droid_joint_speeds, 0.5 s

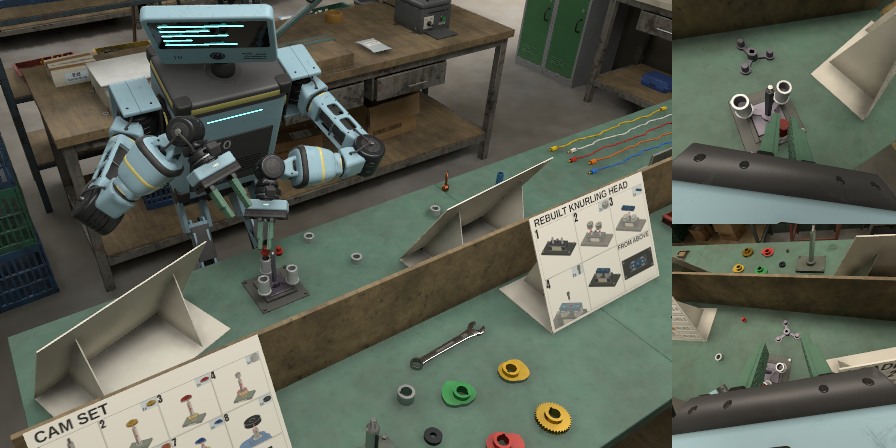R joints 96 37 -41 116 58 -98 -143, 561 -168 330, 66 25 -71, 37 -93 0, 46. L joints 92 16 -83 116 -148 79 63, 473 -74 120, 58 -39 -71, -56 -83 0, 12. Torso joints 430. Base. Camera 1640 -552 1130, -69 41 -60, 51 86 0

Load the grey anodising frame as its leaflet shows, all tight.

[-0.01, 0.00, 0.00, 0.00, 0.00, 0.00, 0.00, 0.59, -0.03, 0.00, -0.06, -0.02, -0.05, -0.05, 0.03, 1.00, 0.002, 0.000, 0.000, 0.000]
